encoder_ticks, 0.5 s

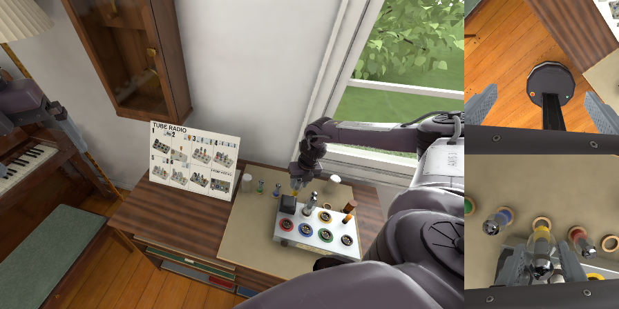R joints 80 75 -111 82 -59 1 122, 412 -508 130, 0 0 -100, -42 -91 0, 40. L joints 150 18 -132 90 -74 55 148, 494 136 549, 0 0 -100, 0 -100 0, 110. Torso joints 865. Base. Head -29 46. Camera 127 -42 798, 61 -33 -72, -48 -88 0
2956,2907,784,2979,1380,2065,3436,40,3750,2249,542,3076,1201,2675,3737,110,865,0,0,2048,1722,2569

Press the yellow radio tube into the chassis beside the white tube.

3074,3058,886,3126,1161,2036,3420,26,3751,2249,543,3077,1201,2675,3738,110,865,0,0,2048,1723,2569
